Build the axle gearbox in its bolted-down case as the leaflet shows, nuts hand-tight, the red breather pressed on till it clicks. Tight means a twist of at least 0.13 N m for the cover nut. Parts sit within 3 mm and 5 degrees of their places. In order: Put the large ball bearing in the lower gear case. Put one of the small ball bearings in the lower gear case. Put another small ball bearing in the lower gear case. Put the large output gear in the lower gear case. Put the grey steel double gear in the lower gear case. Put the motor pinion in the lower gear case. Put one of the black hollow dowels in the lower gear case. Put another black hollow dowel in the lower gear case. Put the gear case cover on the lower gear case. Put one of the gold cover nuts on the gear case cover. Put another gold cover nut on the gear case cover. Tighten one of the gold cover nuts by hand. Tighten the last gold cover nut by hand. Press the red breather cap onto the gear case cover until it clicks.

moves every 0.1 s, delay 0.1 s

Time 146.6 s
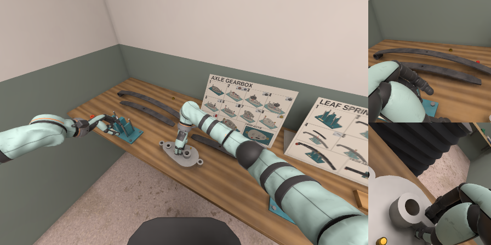C547 R496633327500600500450500413006t513532604i517550605m505550605e551586293 L431597334563577510515500401025t513487604i513435606m505464562e363553247 E500541

R500486498
R501482498500501500500
R503477499500507500500e508498502
R506476499500513500500e515501500
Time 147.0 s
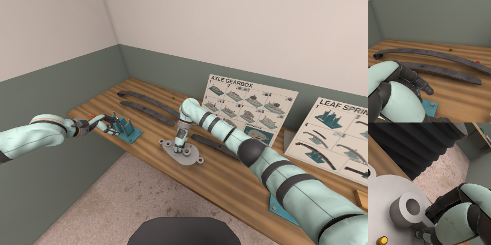C547 R496627327500600501446500416006t513532604i517550605m505550605e554585294 L431597334563577510515500401025t513487604i513435606m505464562e363553247 E500541

R510478499500518500500e523503498
R514480500500522500500e528504496
R518482500500523500500e531505494
R520484500500523501500e531505492
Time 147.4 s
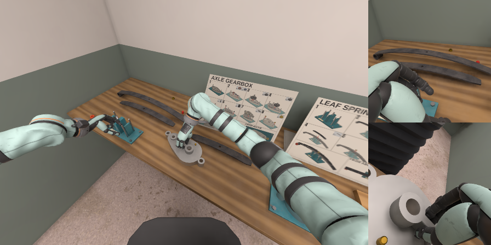C547 R501619328500600501422501437006t513532604i517550605m505550605e566588292 L431597334563577510515500401025t513487604i513435606m505464562e363553247 E500541

R521485501500523501500e531505491
R523486501500523500500e530504490
R523487500500523500500e529504488
R524487500500523501500e528503487
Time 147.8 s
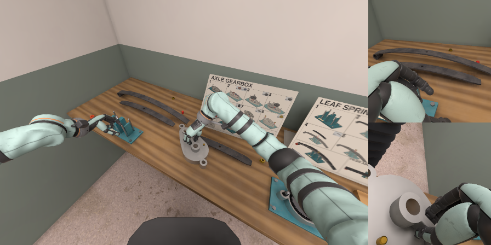C547 R511614328501600502405501468006t513532604i517550605m505550605e579590286 L431597334563577510515500401025t513487604i513435606m505464562e363553247 E500541

R524487501500523501500e527502487
R524488501500523500500
R524489501499523500500
R524489501499523500500
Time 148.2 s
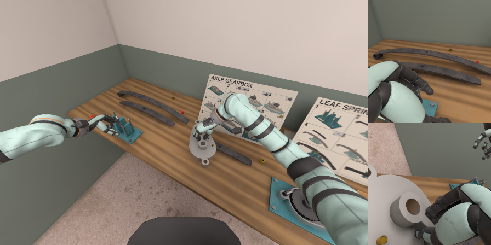C547 R521610329500600501400500504006t513532604i517550605m505550605e591591280 L431597334563577510515500401025t513487604i513435606m505464562e363553247 E500541

R524489501500523500500
R524489501500523501500
R524489501500523501500e518500485
R524490501500523500500
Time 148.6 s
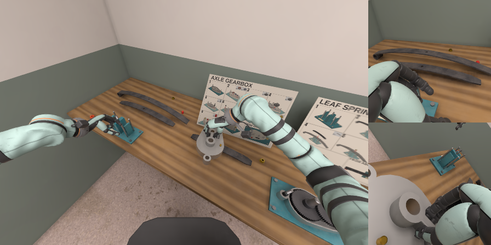C547 R532607329500600501408500539006t513532604i517550605m505550605e600590273 L431597334563577510515500401025t513487604i513435606m505464562e363553247 E500541

R524490501500523500500
R524489501500524500500
R524490501500523500500
R524490501500523500500
